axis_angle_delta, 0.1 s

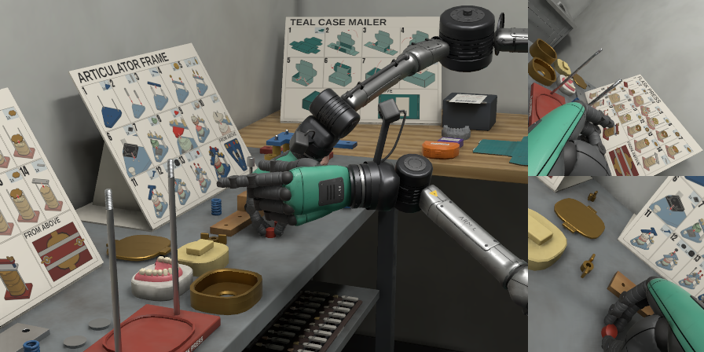R 608 98 17, 0 0 -100, 100 -3 0, 10, tips 15 33 124, 24 59 125, 6 58 125, -9 41 58, -21 40 53. L 552 315 168, 99 -13 -1, -13 -99 -1, 63, tips 14 6 124, 15 -100 125, 6 -43 74, -10 -41 66, -21 -39 60. Base. Camera 94 1347 479, 37 -89 -27, -92 -38 -1

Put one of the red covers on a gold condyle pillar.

right position: 0.0 0.0 0.2; gripper: 0.0; thumb: 0.2 1.2 -0.4; index: -0.1 -0.7 -0.2; middle: 0.0 -0.6 -0.2; ring: -0.1 0.1 -0.1; little: 0.0 0.1 -0.1
left position: 0.0 0.0 0.0; gripper: 6.3; thumb: 0.0 0.0 0.0; index: 0.0 0.0 0.0; middle: 0.0 0.0 0.0; ring: 0.0 0.0 0.0; little: 0.0 0.0 0.0
base: 0.0 0.0 0.0
